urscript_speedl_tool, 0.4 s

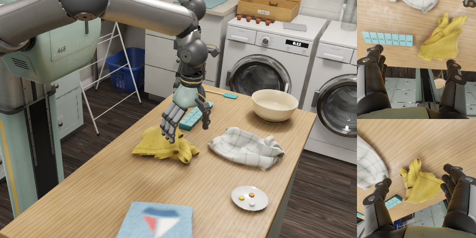R 60 585 959, 0 100 0, -86 0 -51, 109, tips 0 -65 146, 23 62 147, 0 62 147, -23 62 147. L 59 516 1138, 0 100 0, -45 0 -89, 126, tips 0 76 145, 23 -74 147, 0 -74 147, -23 -74 147. Base. Camera 708, 3 50 87, 100 -6 0

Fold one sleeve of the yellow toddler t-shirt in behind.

speedl(in_tool([0.001, -0.001, 0.020, 0.00, 0.00, 0.00]), a=5) # right
rq_move(61) # right
set_thumb([0.000, 0.013, 0.000]) # right
set_index([0.000, -0.014, -0.001]) # right
set_middle([0.000, -0.014, -0.001]) # right
set_ring([0.000, -0.014, -0.001]) # right
speedl(in_tool([0.000, 0.000, 0.000, 0.00, 0.00, 0.00]), a=5) # left
rq_move(0) # left
set_thumb([0.000, 0.000, 0.000]) # left
set_index([0.000, 0.000, 0.000]) # left
set_middle([0.000, 0.000, 0.000]) # left
set_ring([0.000, 0.000, 0.000]) # left
set_base([0.000, 0.000, 0.000])
